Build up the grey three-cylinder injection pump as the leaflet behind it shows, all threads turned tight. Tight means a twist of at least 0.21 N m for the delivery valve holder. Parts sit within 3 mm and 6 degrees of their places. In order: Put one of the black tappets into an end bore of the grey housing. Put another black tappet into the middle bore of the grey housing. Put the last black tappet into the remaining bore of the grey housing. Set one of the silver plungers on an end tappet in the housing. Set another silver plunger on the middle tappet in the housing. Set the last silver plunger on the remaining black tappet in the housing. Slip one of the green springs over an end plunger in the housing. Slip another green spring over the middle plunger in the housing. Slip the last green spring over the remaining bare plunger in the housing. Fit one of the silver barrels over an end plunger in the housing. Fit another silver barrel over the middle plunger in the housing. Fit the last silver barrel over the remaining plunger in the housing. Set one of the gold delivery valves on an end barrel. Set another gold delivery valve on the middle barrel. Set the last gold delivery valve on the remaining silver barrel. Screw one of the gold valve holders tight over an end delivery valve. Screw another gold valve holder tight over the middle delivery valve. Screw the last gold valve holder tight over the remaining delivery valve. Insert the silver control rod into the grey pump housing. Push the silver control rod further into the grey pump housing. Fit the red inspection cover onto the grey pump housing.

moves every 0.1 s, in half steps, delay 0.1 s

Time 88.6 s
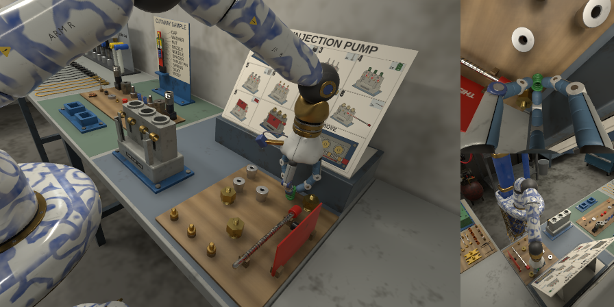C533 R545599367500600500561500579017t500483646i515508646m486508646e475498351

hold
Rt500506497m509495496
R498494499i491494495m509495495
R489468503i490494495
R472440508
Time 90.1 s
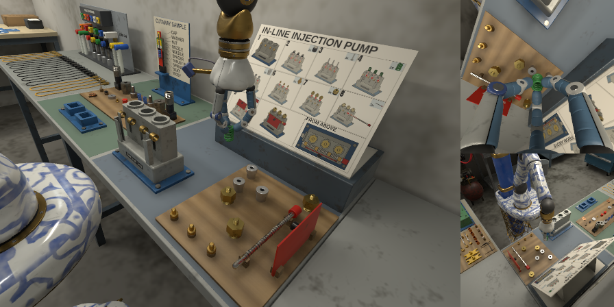C533 R503565379501600500561499579017t500483646i515508646m486507646e439467344

R401464528
R401474530
R397486529
R399494529
R418498523
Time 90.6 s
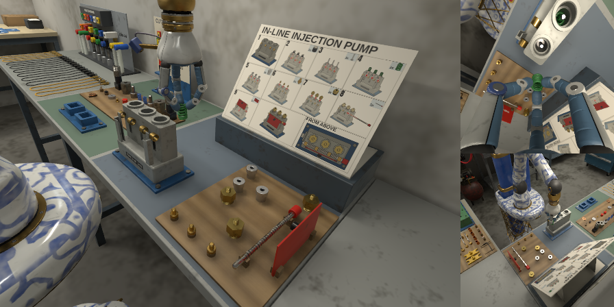C533 R475557386501600500561500579017t500483646i515508646m486507646e423460335

R440500517501500503500t500507496m509496496
R467500511
R488500505
hold
hold
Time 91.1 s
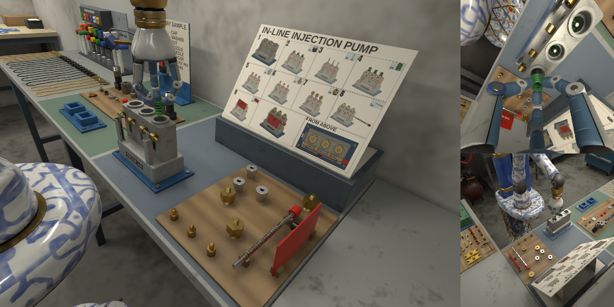C533 R464557389500600500561500579017t500483645i515508646m486508646e419459331

hold
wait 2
R500516500
R502534501
R502540501
R500534500
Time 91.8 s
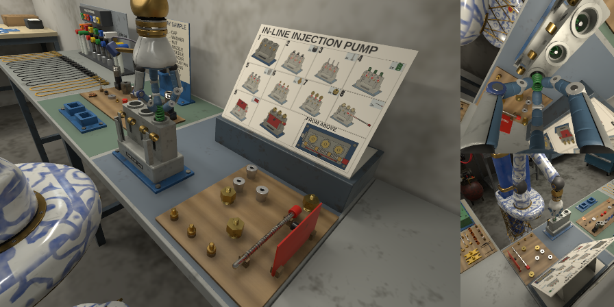C533 R464562389500600500561500579017t500483645i515508646m486508646e420459333

R500518500
R500506500
hold
hold
Rt500505498i492496496m507497497
Rt500502499i497498499m502499499
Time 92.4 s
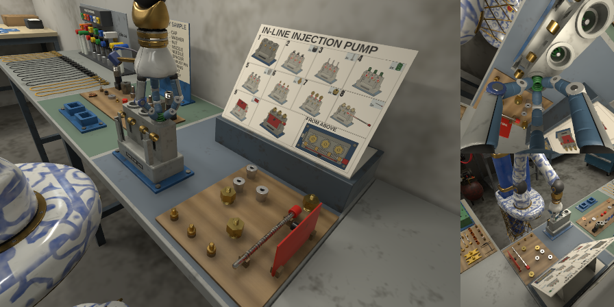C533 R464566389500600500561500579017t500483645i515508646m486508646e421460335

Rt500499500i501500500m499500500
Rt500499500i501501500m499501500
Rt500498500i502501500m499501500
Rt500498500m498501500
hold
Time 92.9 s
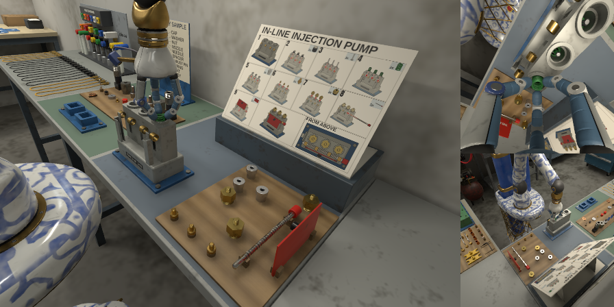C533 R464566389500600500561500579022t500481645i517510646m484509646e421460335

Rt500499500i502501500m497502500
Rt500498501
Ri502501500
Rt500498501
Rm499501500
hold
R503498499t500497500i503502500m497502500
R521488492t500494500i505503500m495503500
R545480483
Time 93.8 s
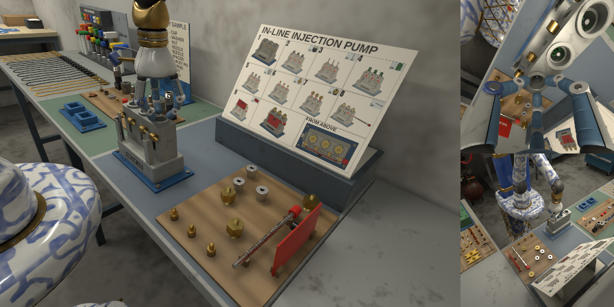C533 R464566389500600500561500579030t500477647i520511646m480512646e421460335

R567486473
R584500465
R588514465
R588526467
R583538467
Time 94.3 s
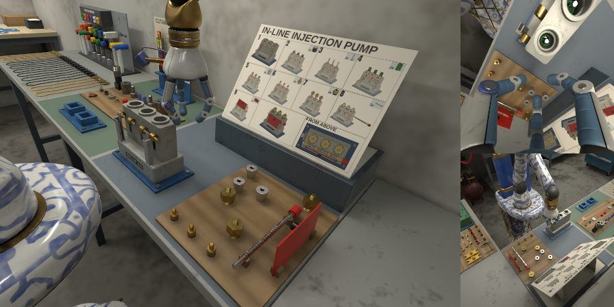C533 R483564382499600500561500579040t500472647i524514646m476514646e427461338

R579546468
R577552469
R574556471
R574556471e560538529
R574556471e561542525
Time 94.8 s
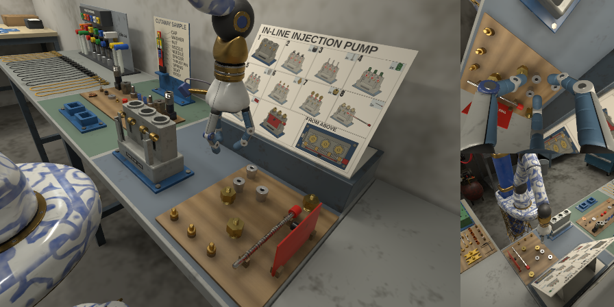C533 R505577374499600500561500579040t500472647i524514646m476514646e444469345

R573556473e565544514
R571554474
R557544478
R540532485
R521516492
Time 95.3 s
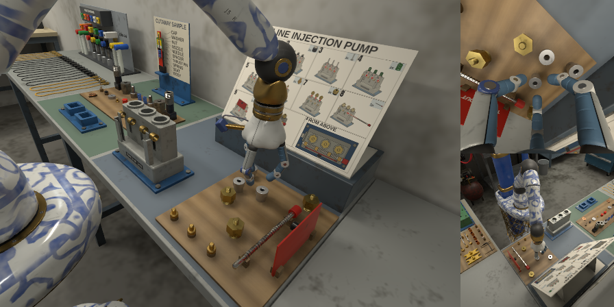C533 R524592366499600500561500579040t500472647i524514646m476514646e460481349

R507506498
R500500500
hold
hold
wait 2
R500512500
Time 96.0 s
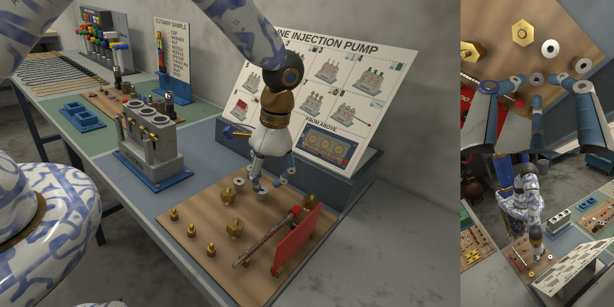C533 R527594365500600500561500579040t500472647i524514646m476514646e463483349

R499524497
R499528497
R498524499
R500514500
hold
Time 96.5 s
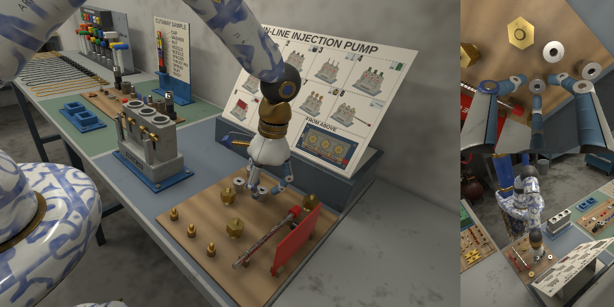C533 R527600365500600500561500579040t500472647i524514646m476514646e465485350

hold
Rt500503500i498499500m502499500
Rt500505500i496498500m504498500
Rt500505500
Rt500505500i496498500m504498500
Rt500505500i496498500m504498500
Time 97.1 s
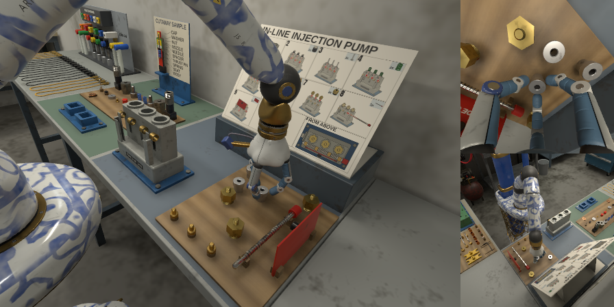C533 R527600365500600500561500579032t500477647i521512646m479512646e465485350

Ri496498500m504498500
Rt500502499i498499499m502499499
Rt500505498i494496497m506496497
Rt500509496i489494494m511493494
Ri489493494m511493494
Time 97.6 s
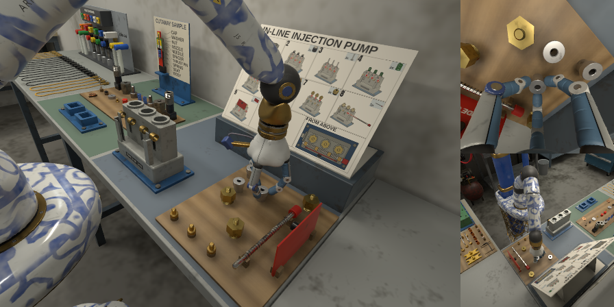C533 R527600365500600500561500579026t500480647i518511646m481511646e465485350

Ri489494495
Rt500508496
Rm510494495
hold
hold
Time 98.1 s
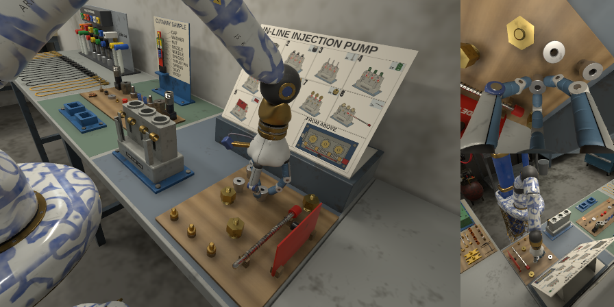C533 R527600365500600500561500579025t500480646i518510646m482511646e465485350

R492466504
R482434509
R465424518
R449424528
R440424532
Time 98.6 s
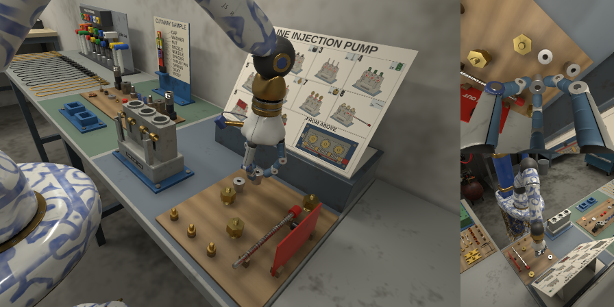C533 R521587368500600501561499579025t500480646i518510646m482511646e458479349

R437424533
R439426535
R439430535
R434436536
R427444538
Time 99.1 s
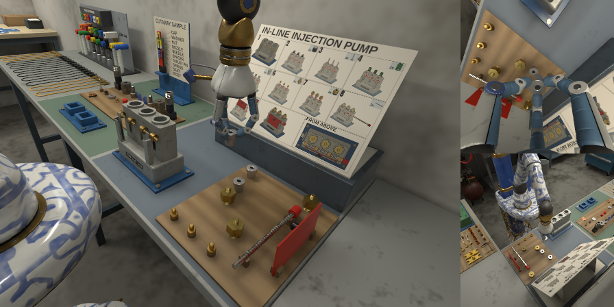C533 R504567377501600501561499579025t500480646i518510646m482511646e440467345

R422456543
R416468547i488496495m510493495
R416482549
R416492549
R411496550
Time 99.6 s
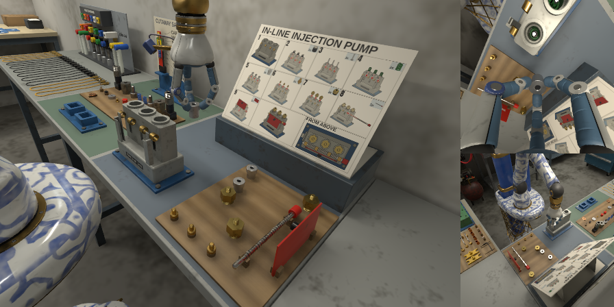C533 R481558390500600500561500579025t500480646i518511646m482510646e427461339

R412498548
R411500550
R413500550
R414498549
R417498545
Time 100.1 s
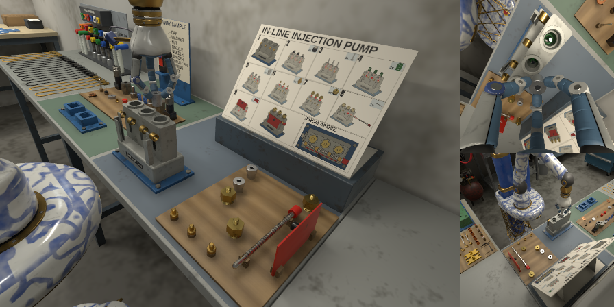C533 R457558403500600500561500579025t500481646i518511646m482510646e420460338

R432500537i489494495
R451500529
R474498515
R490498505
hold
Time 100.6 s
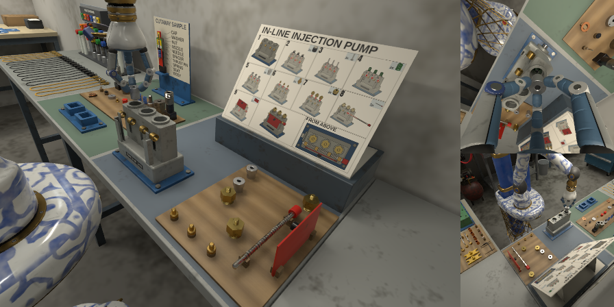C533 R443558410500600500561500579025t500480646i518510646m482510646e418460341

hold
hold
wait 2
R501516498
R499534497
R498538499
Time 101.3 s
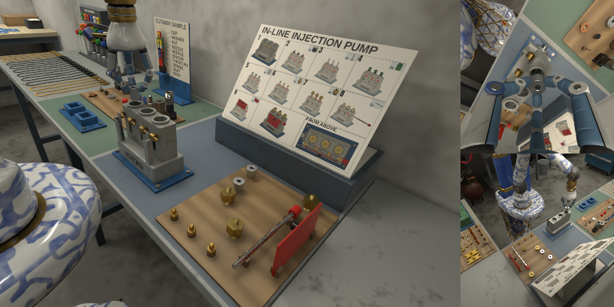C533 R443559410500600500561500579025t500480646i518510646m482510646e418461341

R500532500
R500518500
R500506500m511495495
hold
hold
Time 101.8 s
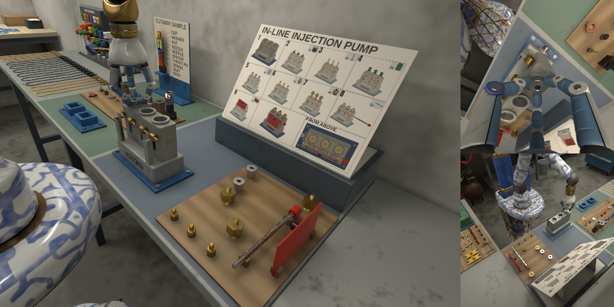C533 R442566410500600500561500579025t500480646i518510646m482511646e419462344

Rt500506498i492496497m508495497
Rt500502499i497499499m503498499
Rt500499500i500501500m499500500
Rt500499500i501501500
Rt500498500i501501500m499501500
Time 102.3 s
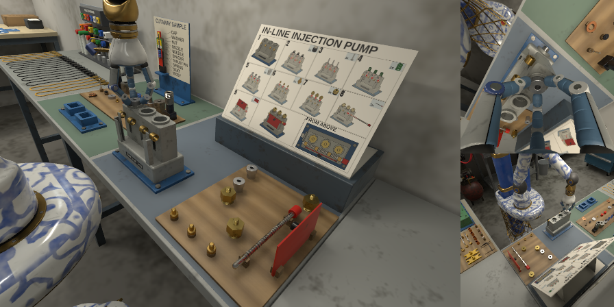C533 R442566410500600500561500579027t500479646i519511646m481512646e419462344

Rt500497500i502501500m498501500
Rt500496500i503501500
Rt500497500i503501500m498501500
Rt500498500m498501500
hold
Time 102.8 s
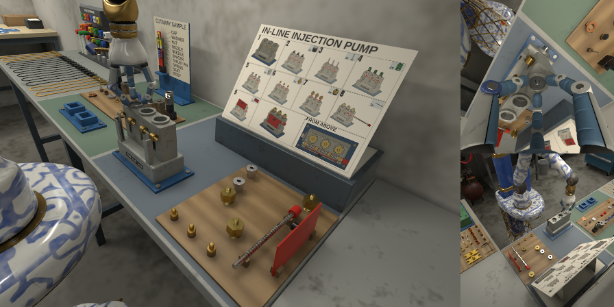C533 R442566410500600500561500579034t500475646i522512646m478513646e419462344

hold
Rt500499500
hold
R503494499
R514470494
R533448489500502500500t500499500i502501500m499501500
R563460480500504500500
R590486474500504500500
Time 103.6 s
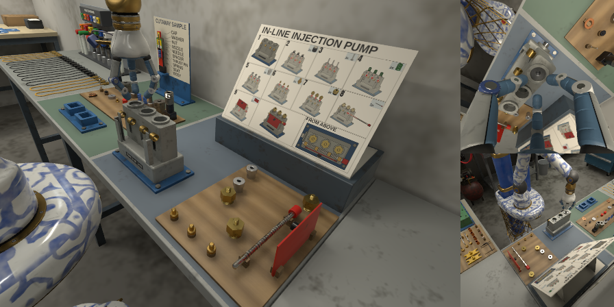C533 R446560409500600500561500579037t500473646i523513646m477514646e419461341

R602506469498504499500
R602516469498504499500
R597526472500504500500
R595538471501504498500
R591548472501504498500
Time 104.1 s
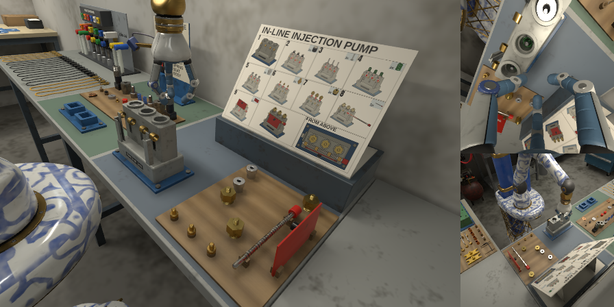C533 R472562402499600500564501576040t500473646i524514646m476514646e427463345

R586552474501506498500e545526537
R585556476
R584558474499504497500
R586558472501504498500
R585558476501504498500
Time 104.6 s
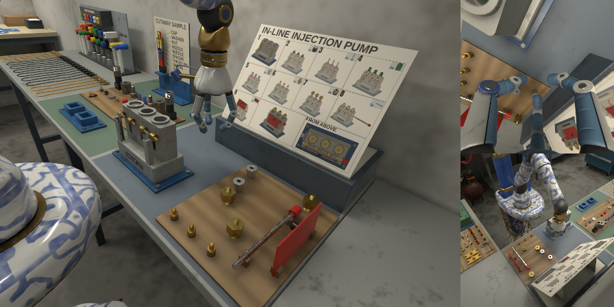C533 R497577394499600499568501574040t500473646i525514646m476514646e441471354

R585558476501504498500
R582556477501504498500
R567546479501504498500
R547532485
R525516493501502498500
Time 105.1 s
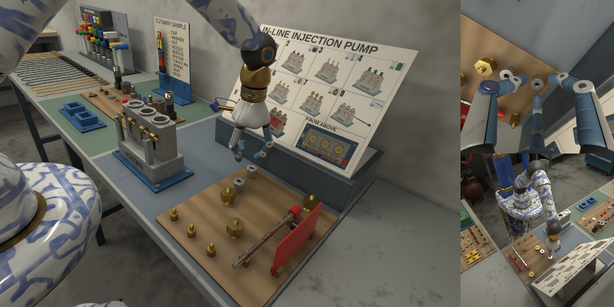C533 R519592388499600500570501571040t500473646i525514646m476514646e458484358

R511506499
hold
hold
hold
hold
hold
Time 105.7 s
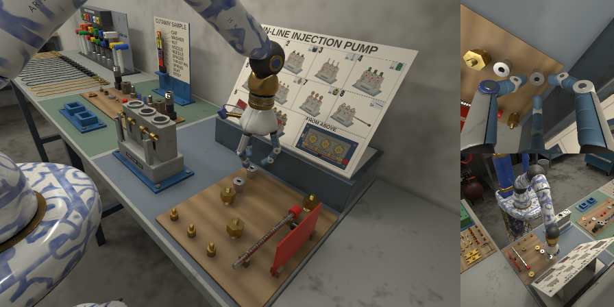C533 R523594387500600500571500570040t500473646i525514646m476514646e461486358

R498512499
R498526499
R498528499
R500522500
R500514500
